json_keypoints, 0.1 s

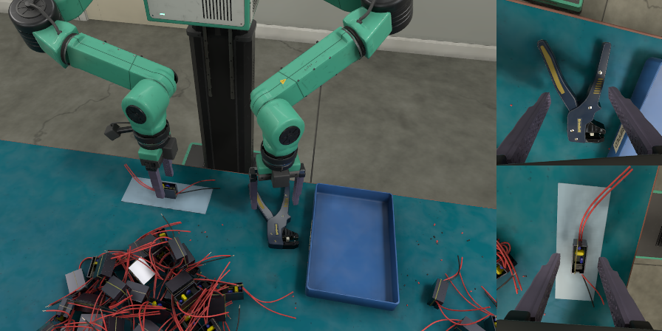R 440 -11 47, -1 0 -100, -100 0 1, 52. L 442 240 40, 0 0 -100, -31 95 0, 80. Camera 975 278 759, -65 -12 -75, -18 98 0
{"right": {"points": [440.5, -10.4, 167.4, 475.6, -10.6, 47.2, 403.6, -10.4, 47.7]}, "left": {"points": [442.2, 239.7, 159.8, 426.4, 287.1, 39.8, 457.1, 191.9, 39.8]}}

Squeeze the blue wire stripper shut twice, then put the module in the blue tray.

{"right": {"points": [440.3, -10.0, 149.6, 475.7, -10.1, 29.4, 403.7, -9.9, 29.7]}, "left": {"points": [442.6, 239.8, 145.7, 426.7, 286.7, 25.5, 457.3, 191.5, 26.0]}}
